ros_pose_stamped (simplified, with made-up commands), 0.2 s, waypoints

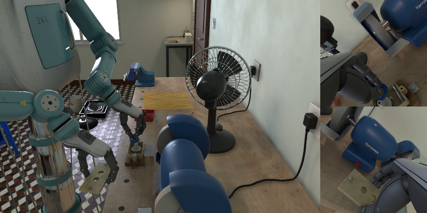R 355 -297 136, 0 0 -100, 100 -5 0, 49, tips 15 13 124, 21 77 126, 4 77 126. L 378 -31 107, 6 -3 -100, -99 -16 -5, 2, tips 16 -37 124, 21 -52 126, 4 -56 125. Base. Camera 616 -815 577, -16 90 -41, 99 17 -2
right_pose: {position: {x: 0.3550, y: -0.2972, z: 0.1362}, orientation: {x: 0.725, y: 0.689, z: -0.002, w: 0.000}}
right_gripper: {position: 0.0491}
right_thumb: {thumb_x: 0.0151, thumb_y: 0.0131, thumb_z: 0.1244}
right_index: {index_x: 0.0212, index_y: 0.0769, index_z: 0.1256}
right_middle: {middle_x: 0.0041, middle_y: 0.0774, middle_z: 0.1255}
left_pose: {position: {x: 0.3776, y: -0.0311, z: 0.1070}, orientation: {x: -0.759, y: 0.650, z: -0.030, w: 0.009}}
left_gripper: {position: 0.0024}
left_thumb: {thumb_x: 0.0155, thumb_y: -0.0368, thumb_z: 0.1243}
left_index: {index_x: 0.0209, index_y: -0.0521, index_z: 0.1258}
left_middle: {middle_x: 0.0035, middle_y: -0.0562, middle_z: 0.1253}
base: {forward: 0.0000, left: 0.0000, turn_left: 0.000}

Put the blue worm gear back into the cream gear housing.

right_pose: {position: {x: 0.3550, y: -0.2973, z: 0.1364}, orientation: {x: 0.725, y: 0.689, z: -0.002, w: 0.000}}
right_gripper: {position: 0.0345}
right_thumb: {thumb_x: 0.0159, thumb_y: 0.0313, thumb_z: 0.1215}
right_index: {index_x: 0.0215, index_y: 0.0652, index_z: 0.1238}
right_middle: {middle_x: 0.0043, middle_y: 0.0704, middle_z: 0.1242}
left_pose: {position: {x: 0.3779, y: -0.0304, z: 0.1033}, orientation: {x: -0.759, y: 0.650, z: -0.030, w: 0.008}}
left_gripper: {position: 0.0000}
left_thumb: {thumb_x: 0.0172, thumb_y: -0.0484, thumb_z: 0.1205}
left_index: {index_x: 0.0202, index_y: -0.0446, index_z: 0.1230}
left_middle: {middle_x: 0.0039, middle_y: -0.0515, middle_z: 0.1234}
base: {forward: 0.0000, left: 0.0001, turn_left: 0.000}
